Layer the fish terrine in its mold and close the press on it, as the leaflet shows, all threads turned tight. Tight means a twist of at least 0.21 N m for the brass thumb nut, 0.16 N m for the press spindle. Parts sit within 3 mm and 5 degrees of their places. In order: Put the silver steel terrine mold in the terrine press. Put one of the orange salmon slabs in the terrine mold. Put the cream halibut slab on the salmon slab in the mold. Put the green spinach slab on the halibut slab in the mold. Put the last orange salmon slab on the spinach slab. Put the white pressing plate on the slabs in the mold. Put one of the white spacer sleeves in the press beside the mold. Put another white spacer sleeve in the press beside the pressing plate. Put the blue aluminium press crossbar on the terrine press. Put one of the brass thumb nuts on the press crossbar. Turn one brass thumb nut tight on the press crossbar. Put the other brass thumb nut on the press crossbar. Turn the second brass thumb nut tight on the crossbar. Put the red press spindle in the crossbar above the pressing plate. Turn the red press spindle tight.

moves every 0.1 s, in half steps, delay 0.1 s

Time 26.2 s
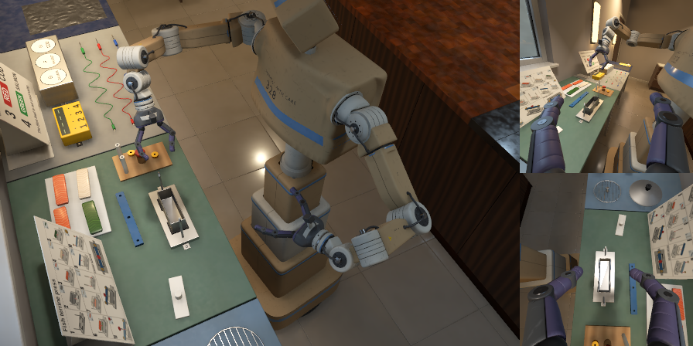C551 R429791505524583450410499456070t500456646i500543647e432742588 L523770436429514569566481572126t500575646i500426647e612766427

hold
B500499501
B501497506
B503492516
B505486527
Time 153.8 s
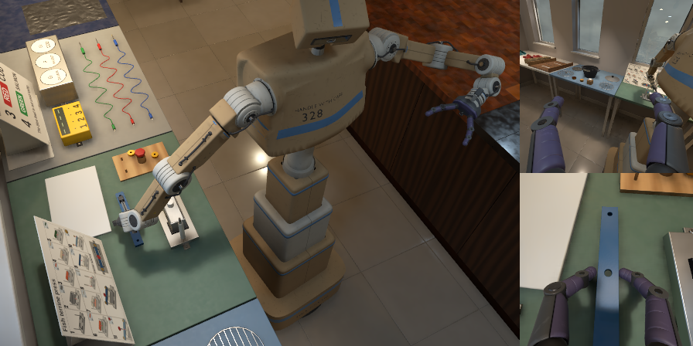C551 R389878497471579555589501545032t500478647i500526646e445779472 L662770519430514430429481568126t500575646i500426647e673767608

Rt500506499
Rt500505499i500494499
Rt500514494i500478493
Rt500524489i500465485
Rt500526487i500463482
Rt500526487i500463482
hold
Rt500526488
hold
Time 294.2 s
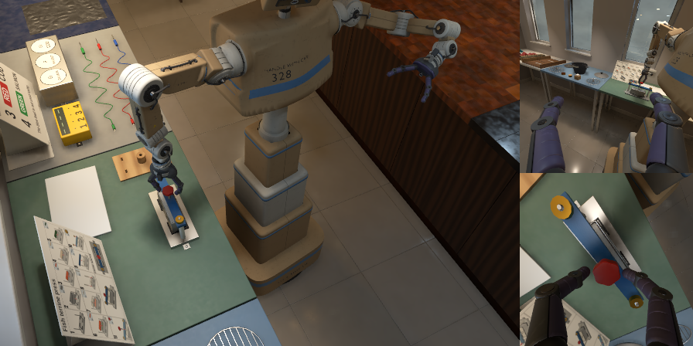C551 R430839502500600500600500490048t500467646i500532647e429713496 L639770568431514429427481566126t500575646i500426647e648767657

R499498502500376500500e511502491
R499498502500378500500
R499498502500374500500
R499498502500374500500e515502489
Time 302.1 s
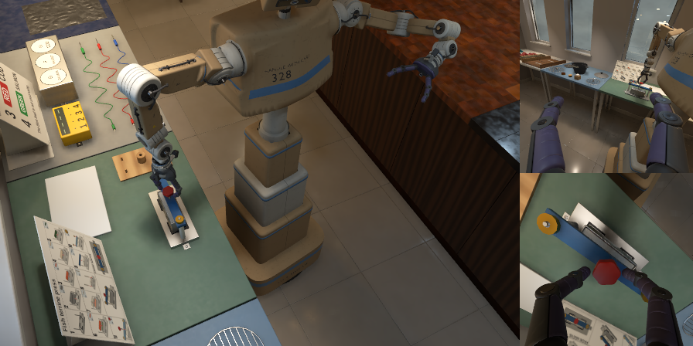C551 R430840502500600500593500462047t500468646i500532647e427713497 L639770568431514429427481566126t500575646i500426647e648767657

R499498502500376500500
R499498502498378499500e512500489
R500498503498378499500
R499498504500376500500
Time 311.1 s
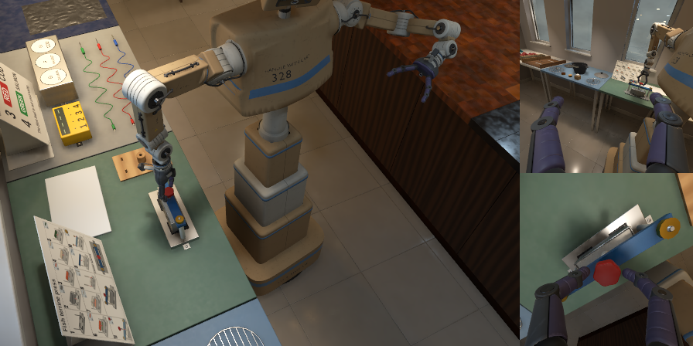C551 R430841501500600501508499600048t500467646i500532647e431715493 L639770568431514429427481566126t500575646i500426647e648767657

R499496502498378499500
R497498503498376499500
R497498503500374500500e513504490
R499498502500374500500
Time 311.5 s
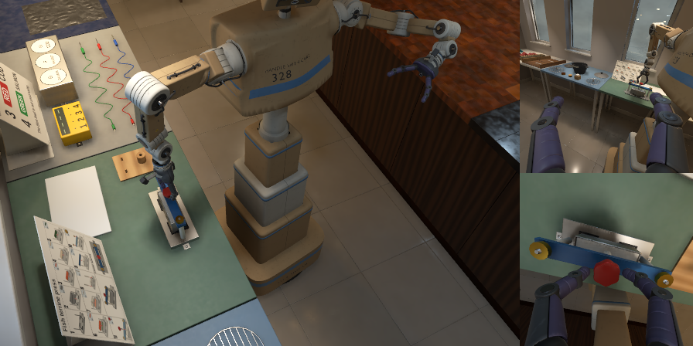C551 R430841502500600500429500571048t500467646i500532647e433715492 L639770568431514429427481566126t500575646i500426647e648767657

R499498502500376500500
R499498502498384499500e515504489
R499498502498426499500
R499498502500468500500
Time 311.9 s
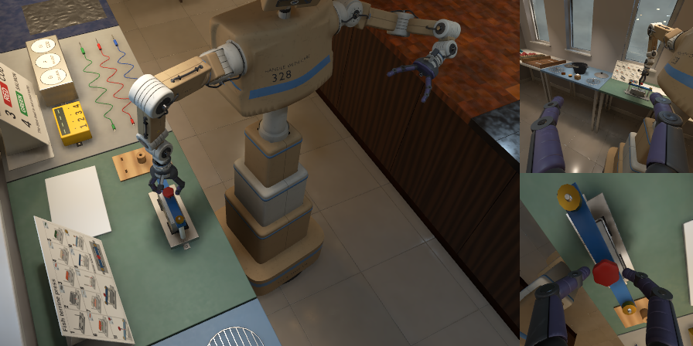C551 R430841502500600500400500496048t500467646i500532647e436716489 L639770568431514429427481566126t500575646i500426647e648767657

hold
hold
Rt500505500i500495500
hold
Rt500505500i500495500
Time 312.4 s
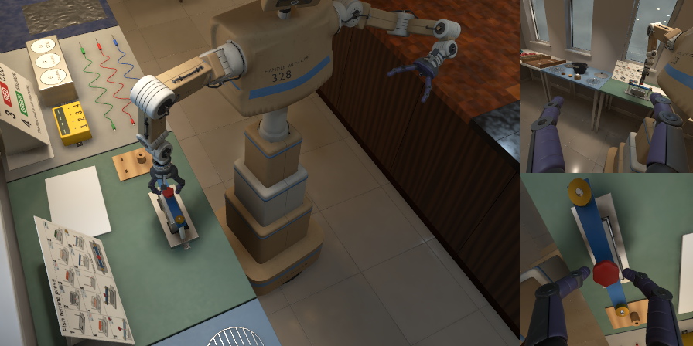C551 R430841501500600500401500490046t500468646i500531647e437716489 L639770568431514429427481566126t500575646i500426647e648767657

Rt500505500i500495500
Rt500499500i500495500
Rt500504499i500495499
Rt500510497i500486496
Rt500517495i500478492
Rt500517494i500476491
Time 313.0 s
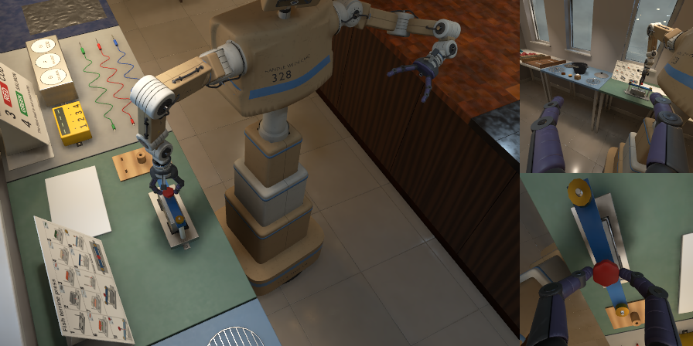C551 R431841501500600500401500490035t500473646i500525646e437716489 L639770568431514429427481566126t500575646i500426647e648767657

Rt500518494i500476491
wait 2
R497498503500508500500
R497498503500548500500
R497498503500594500500
R497498503500618500500
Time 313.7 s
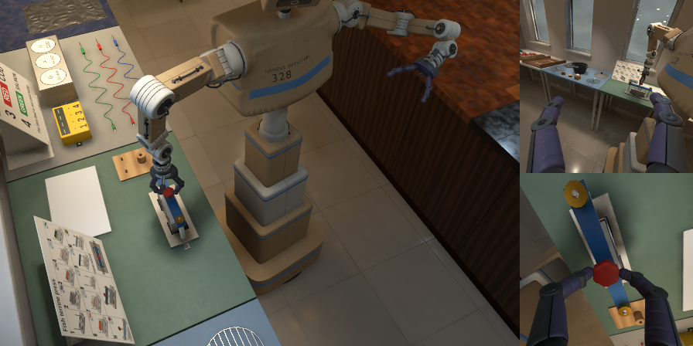C551 R430841501500600500400500502035t500474646i500525646e436716489 L639770568431514429427481566126t500575646i500426647e648767657

R497498503500620500500e492498506
R499498504500624500500
R499498504500626500500
R500498503500626500500
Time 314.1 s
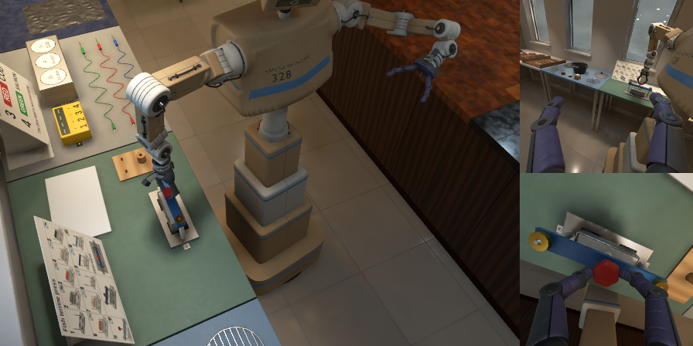C551 R430841502500600500435500576035t500474646i500525646e434716491 L639770568431514429427481566126t500575646i500426647e648767657

R500498503500622500500e492498506
R500498503500622500500
R500498503500622500500
R499498502500624500500
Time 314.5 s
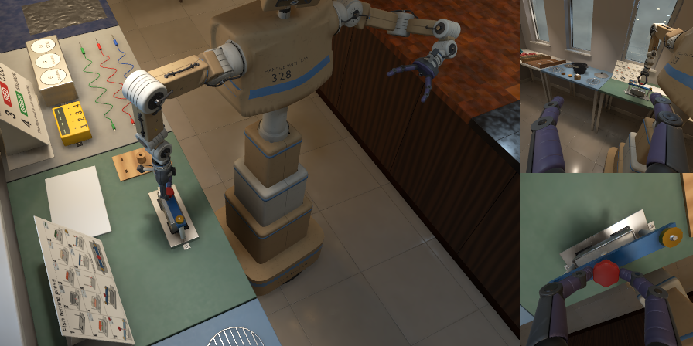C551 R430841502500600500506500600035t500474646i500525646e431715493 L639770568431514429427481566126t500575646i500426647e648767657

R499498502500624500500e492500506
R499498502500624500500
R499498502500624500500
R499498502500624500500
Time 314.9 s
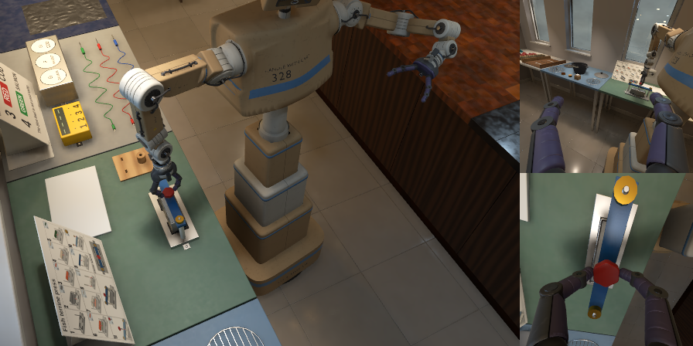C551 R430841502500600500586500551035t500474646i500525646e429715495 L639770568431514429427481566126t500575646i500426647e648767657

R499498502500624500500e496500505
R499498502500624500500
R499498502500622500500
R499498502500622500500
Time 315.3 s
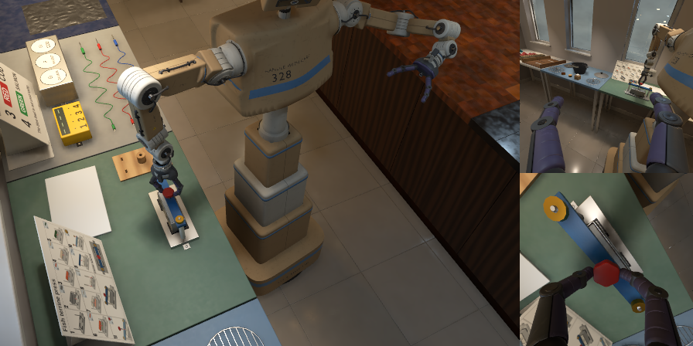C551 R431842502500600500594500466035t500474646i500526646e427715497 L639770568431514429427481566126t500575646i500426647e648767657

R499498502500622500500
R497498500500626500500
R497498500500622500500e493500505
R499498502500622500500
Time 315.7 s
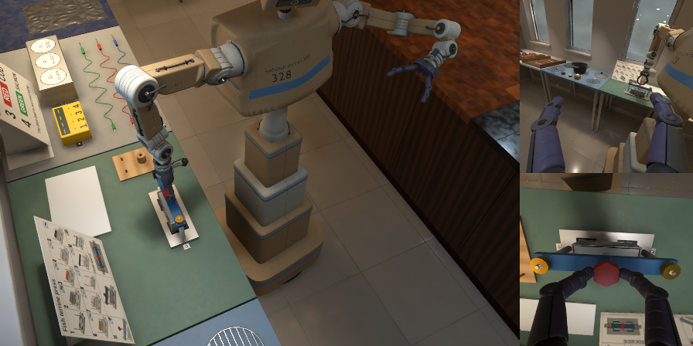C551 R431842502500600500535500406035t500474646i500526646e425716499 L639770568431514429427481566126t500575646i500426647e648767657

R499498502500614500500
R497498503500574500500
R497498503500532500500
hold
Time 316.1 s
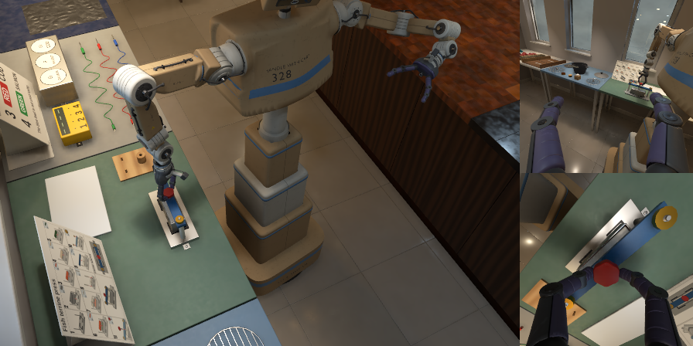C551 R431842502500600500462500407035t500474646i500526646e423716500 L639770568431514429427481566126t500575646i500426647e648767657

hold
Rt500513496i500481494
Rt500504499i500493499
Rt500499500i500501500
Rt500497500i500503500
Rt500496500i500504500
hold
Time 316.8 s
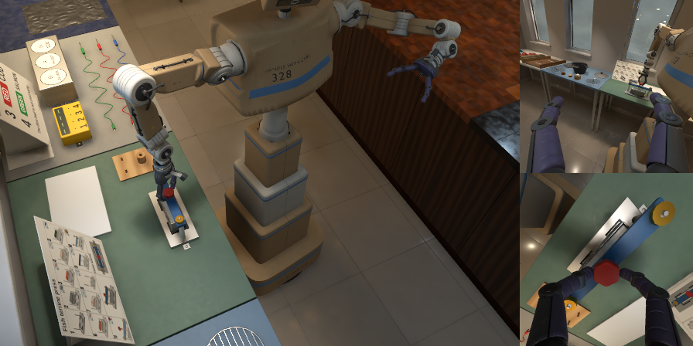C551 R431842502500600500460500408040t500472646i500528647e423716500 L639770568431514429427481566126t500575646i500426647e648767657

Rt500498500i500502500
Ri500502500
Rt500499500
Rt500499500
R499498502500492500500
R499498502500452500500
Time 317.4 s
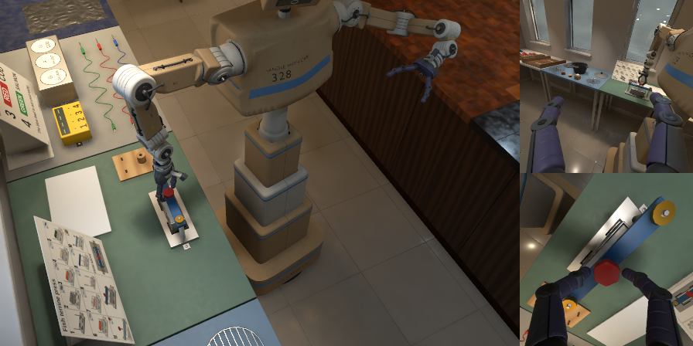C551 R431842502500600500460500408047t500468646i500532647e423716500 L639770568431514429427481566126t500575646i500426647e648766657

R499498502498408499500e511498491
R499498502498382499500
R499498502500378500500
R499496502500376500500
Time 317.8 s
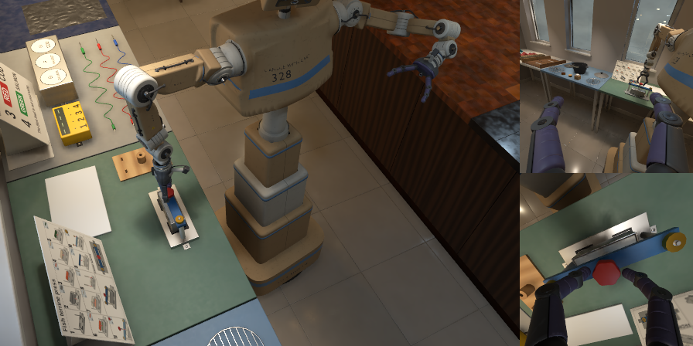C551 R430842502500600500512500401047t500468646i500532647e425716499 L639770568431514429427481566126t500575646i500426647e648767657

R497498503500374500500
R497498503500376500500
R499498502500378500500e512500489
R500498500500374500500
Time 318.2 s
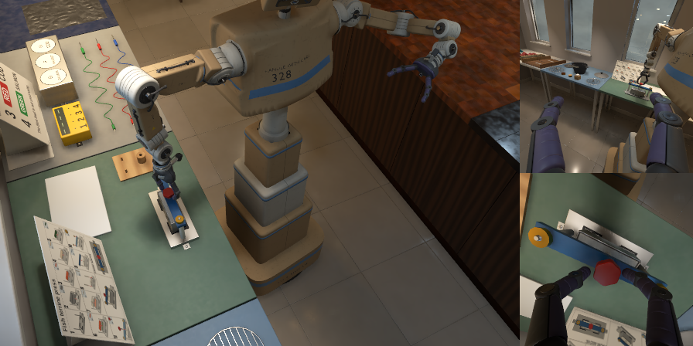C551 R430842502500600500584500445047t500468646i500532647e426716498 L639770568431514429427481566126t500575646i500426647e648767657

R500498503500376500500
R500498503500376500500
R497496503500376500500e512500489
R497498503500376500500
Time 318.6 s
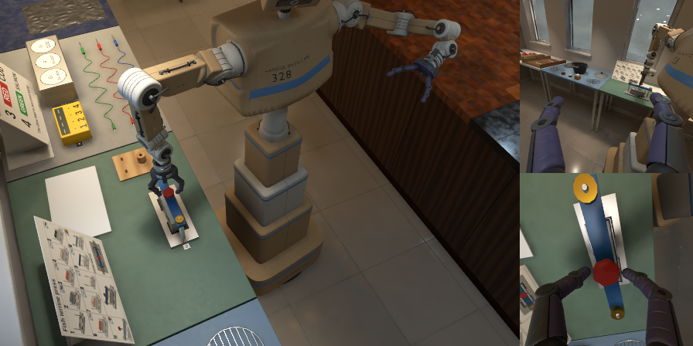C551 R431842502500600500598500519047t500468646i500532647e428716496 L639770568431514429427481566126t500575646i500426647e648767657

R499498502498376499500
R499498502500376500500e513502490
R499498502500378500500
R500498503500376500500
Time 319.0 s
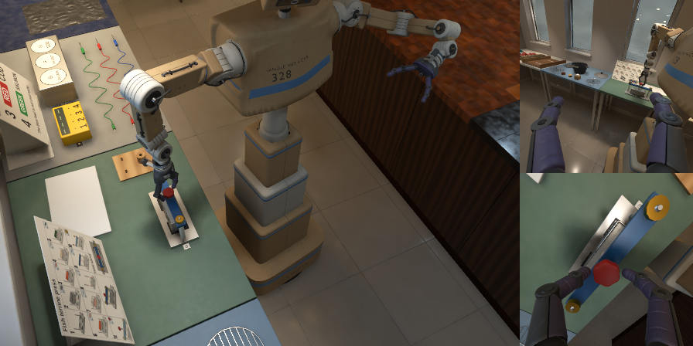C551 R430842502500600500539500592047t500468646i500532647e430716494 L639770568431514429427481566126t500575646i500426647e648767657

R500498503498378499500e512502489
R499498502498376499500
R499498502500376500500
R499498502500378500500
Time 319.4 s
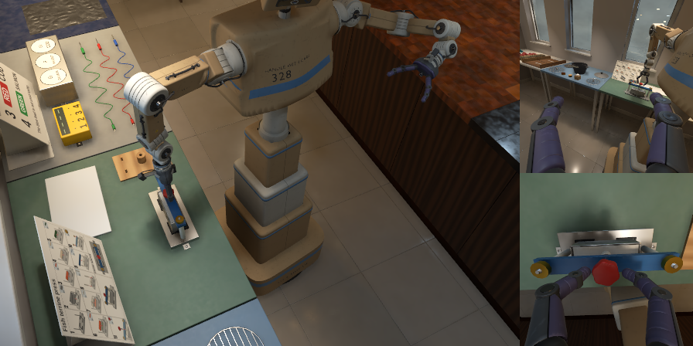C551 R431842502500600500454500589047t500468646i500532647e432716492 L639770568431514429427481566126t500575646i500426647e648767657

R499498502500374500500e516504487
R499496502498374499500
R497496503498384499500
R499498502498426499500
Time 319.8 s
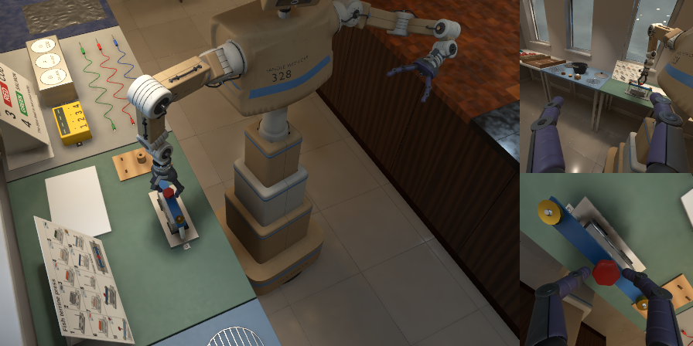C551 R430842502500600500402500522047t500468646i500532647e435717490 L639770568431514429427481566126t500575646i500426647e648767657

R499498502500470500500
hold
hold
Rt500505500i500495500
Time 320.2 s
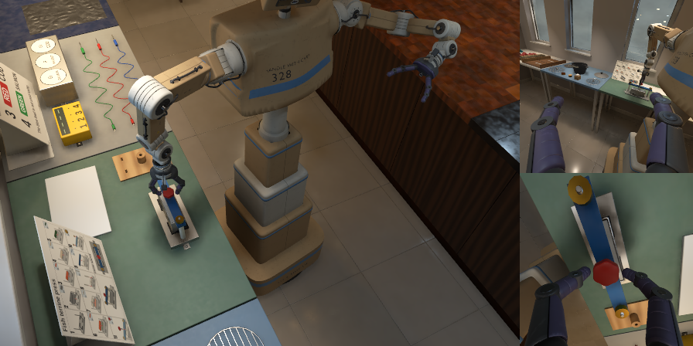C551 R430842502500600500401500489047t500468646i500532647e435717489 L639770568431514429427481566126t500575646i500426647e648767657

hold
Ri500495500
Ri500495500
Rt500500501i500499500
Rt500507498i500489497
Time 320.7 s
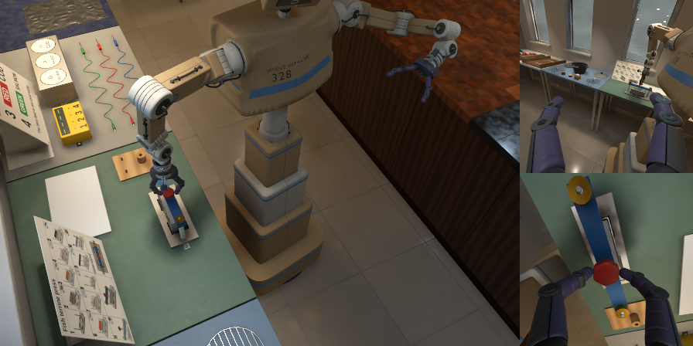C551 R430842502500600500401500489038t500472646i500527647e435717489 L639770568431514429427481566126t500575646i500426647e648767657

Rt500515495i500479493
Rt500521493i500471489
Rt500519493i500472489
Rt500520493i500471489
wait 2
R499498502500508500500
R499498502500546500500e499500502
R499498502500590500500
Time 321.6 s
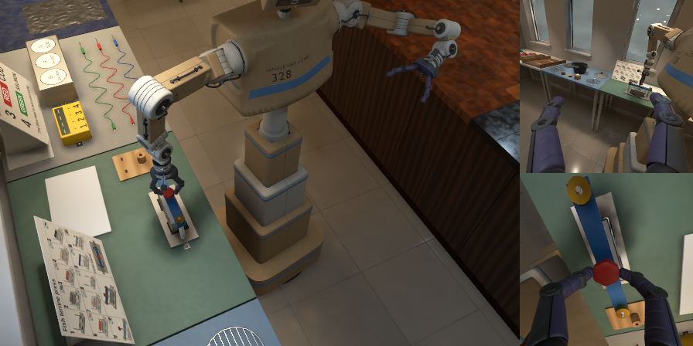C551 R431842502500600500400500491034t500474645i500525646e435717489 L639770568431514429427481566126t500575646i500426647e648767657

R497498503500614500500e492498506
R497498503500618500500
R499498502500620500500
R499500502500620500500
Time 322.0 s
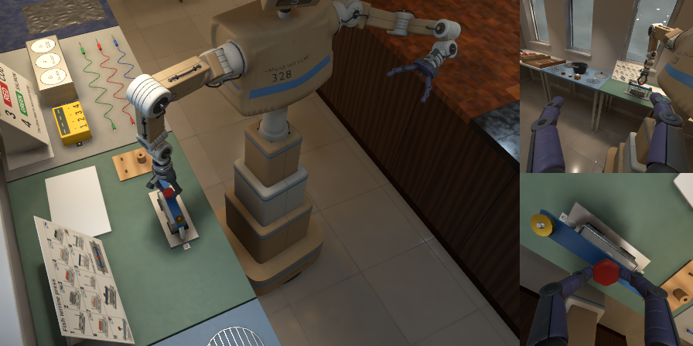C551 R430842502500600500419500559034t500474645i500525646e434717491 L639770568431514429427481566126t500575646i500426647e648767657

R499500502500620500500e492500506
R499498502500622500500
R499498502500620500500
R499500502500620500500
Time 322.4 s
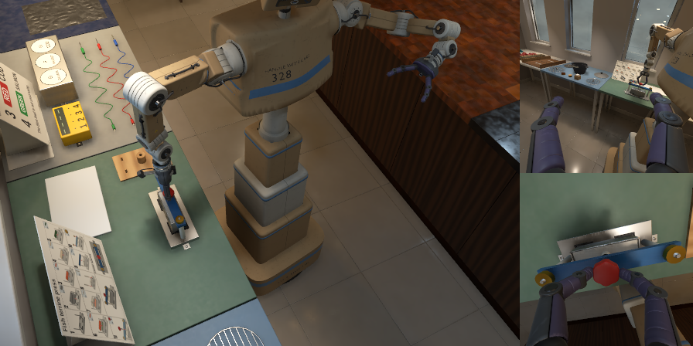C551 R431842502500600500480500598034t500474645i500525646e431716493 L639770568431514429427481566126t500575646i500426647e648767657

R499498502500622500500
R499498502500622500500e493500505
R499500502500620500500
R499498502500618500500
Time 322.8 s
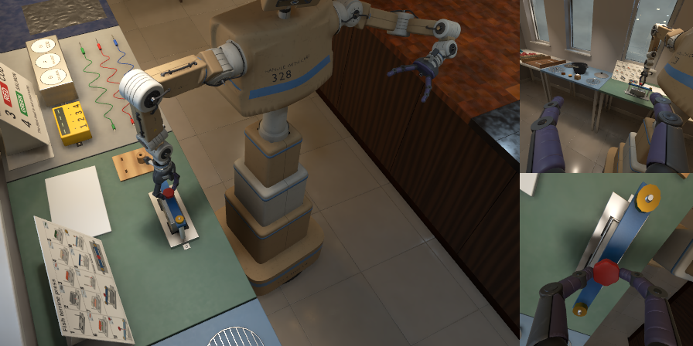C551 R431842502500600500569500572034t500474645i500525646e429716495 L639770568431514429427481566126t500575646i500426647e648767657

R499498502500622500500
R499500502500620500500
R497498503500620500500e496500505
R497498503500618500500
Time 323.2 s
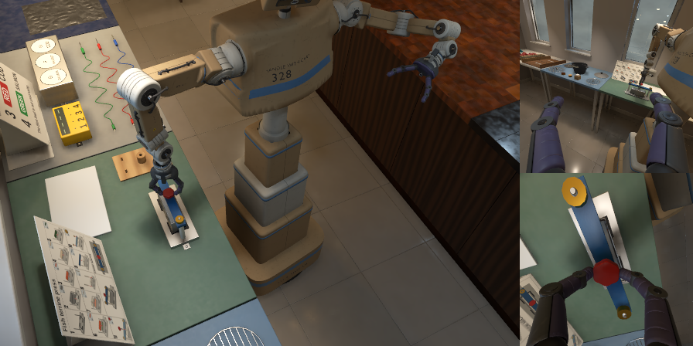C551 R431842502500600500600500496034t500474645i500525646e426716497 L639770568431514429427481566126t500575646i500426647e648767657

R499498502500620500500
R499498502501616498500
R497498503500576500500
R497498503500530500500
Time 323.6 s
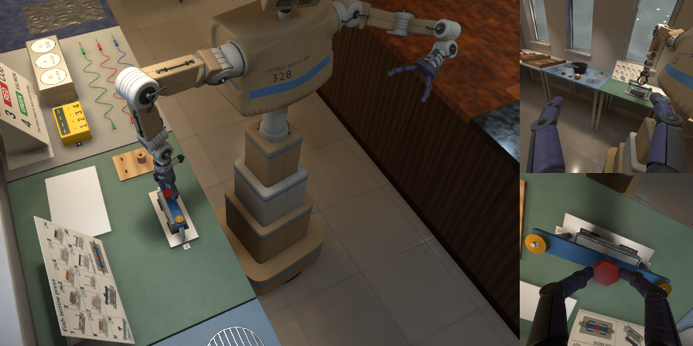C551 R431843502500600500565500424034t500474645i500525646e425716498 L639770568431514429427481566126t500575646i500426647e648767657

hold
hold
R502498504500536500500
R502498504500566500500
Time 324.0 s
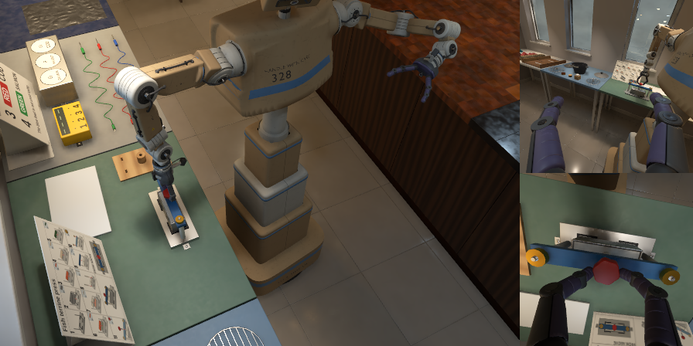C551 R430843501500600500554500416034t500474645i500525646e425716498 L639770568431514429427481566126t500575646i500426647e648767657

R503498505501554498500
hold
hold
hold
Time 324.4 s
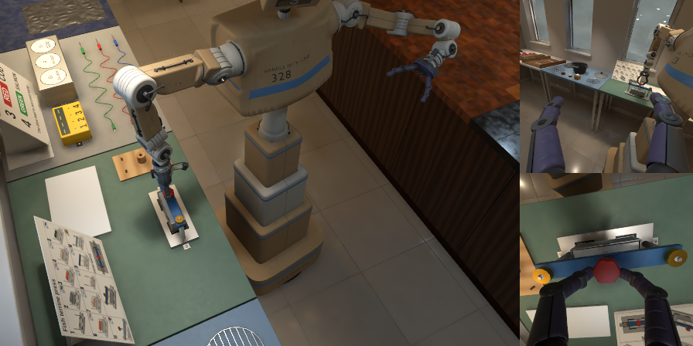C551 R430843501500600500526500403034t500474645i500525646e424716499 L639770568431514429427481566126t500575646i500426647e648767657

Rt500510497i500485495
Rt500501500i500499500
Rt500498500i500502500
Rt500496500i500503500
Rt500491500i500508500
Rt500491500i500509500
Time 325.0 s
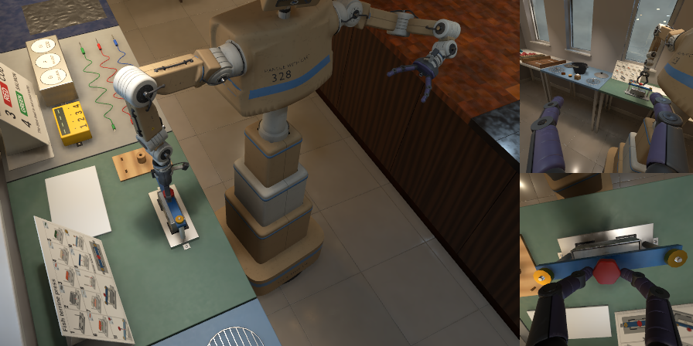C551 R430843502500600500526500403039t500472646i500528647e424716499 L639770568431514429427481566126t500575646i500426647e648767657

Rt500495500i500506500
Rt500499500i500502500
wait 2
R499484502
R499468502e520470496
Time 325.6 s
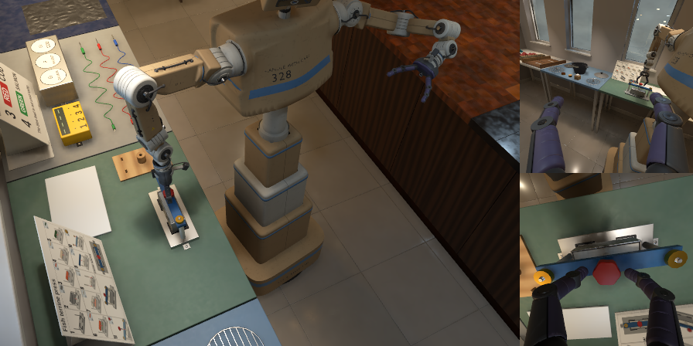C551 R430843502500600500525500403055t500464646i500535647e424716499 L639770568431514429427481566126t500575646i500426647e648767657

R499446502
R500432503
R500426503
R499428502
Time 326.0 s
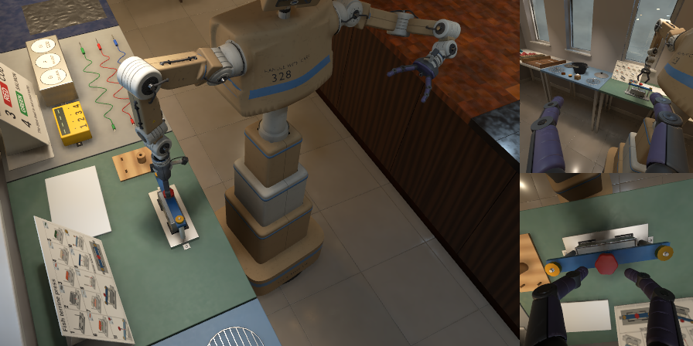C551 R430835502500600500525500403055t500464646i500535647e429707499 L639770568431514429427481566126t500575646i500426647e648767657

R499442502
R500462503
R497480503
hold
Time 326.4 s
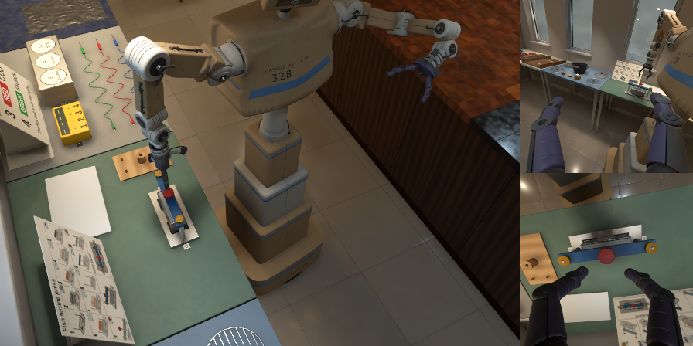C551 R431822502500600500525500403055t500464646i500535647e435695503 L639770568431514429427481566126t500575646i500426647e648767657

hold
hold
hold
hold
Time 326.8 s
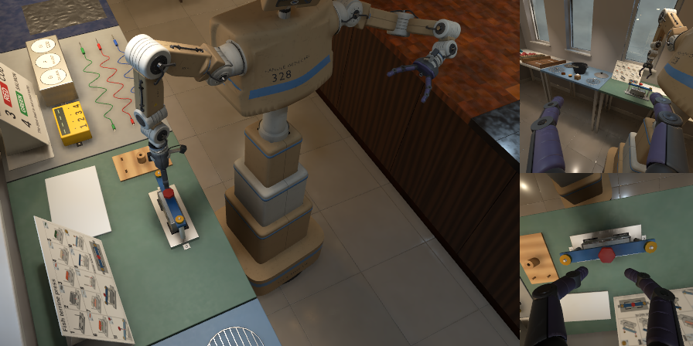C551 R430821502500600500526500403055t500464646i500535647e435694504 L639770568431514429427481566126t500575646i500426647e648767657

hold
hold
hold
hold
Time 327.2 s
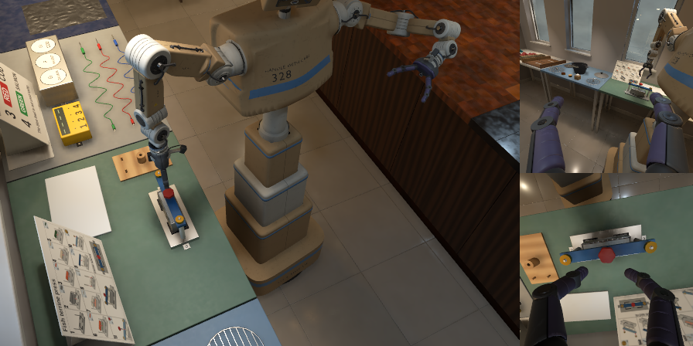C551 R430821502500600500526500403055t500464646i500535647e435695504 L639770568431514429427481566126t500575646i500426647e648767657

hold
hold
hold
hold
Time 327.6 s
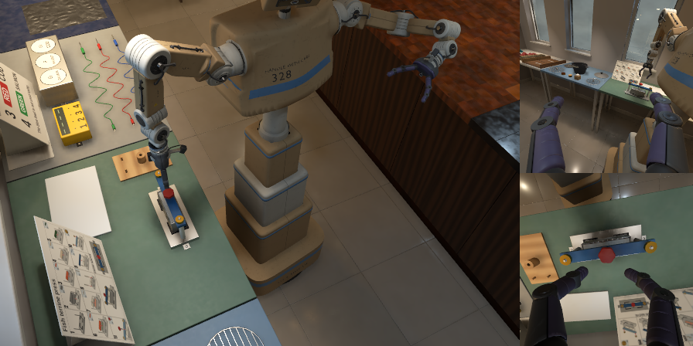C551 R430821502500600500526500403055t500464646i500535647e435695504 L639770568431514429427481566126t500575646i500426647e648767657

done
